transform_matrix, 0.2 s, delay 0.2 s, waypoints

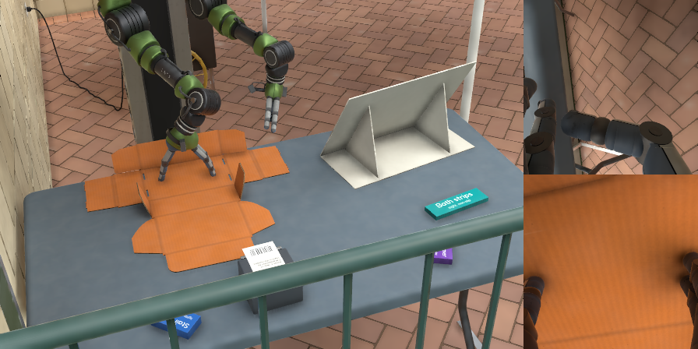R 554 -31 757, 1 0 -100, 14 99 0, 126, tips 0 -74 146, 12 75 147, -12 74 146. L 355 280 734, 48 -32 -82, -81 19 -55, 25, tips 0 -27 116, 12 -76 146, -12 -63 153. Base. Camera 2211 -247 1876, -80 21 -57, 29 96 -5
right matrix: -0.990 0.138 0.006 0.554 0.138 0.990 0.000 -0.031 -0.006 0.001 -1.000 0.757; gripper: 0.126; thumb: 0.000 -0.074 0.146; index: 0.012 0.075 0.147; middle: -0.012 0.074 0.146
left matrix: -0.327 -0.814 0.481 0.355 -0.930 0.187 -0.316 0.280 0.167 -0.550 -0.818 0.734; gripper: 0.025; thumb: 0.000 -0.027 0.116; index: 0.012 -0.076 0.146; middle: -0.012 -0.063 0.153
base: 0.000 0.000 0.000

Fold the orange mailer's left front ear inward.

right matrix: -0.991 0.137 -0.002 0.551 0.137 0.991 0.001 -0.034 0.002 0.001 -1.000 0.750; thumb: 0.000 -0.076 0.145; index: 0.012 0.072 0.148; middle: -0.012 0.073 0.147
left matrix: -0.310 -0.817 0.487 0.353 -0.935 0.168 -0.314 0.281 0.174 -0.552 -0.815 0.733; gripper: 0.028; thumb: 0.000 -0.026 0.115; index: 0.012 -0.074 0.147; middle: -0.012 -0.072 0.150
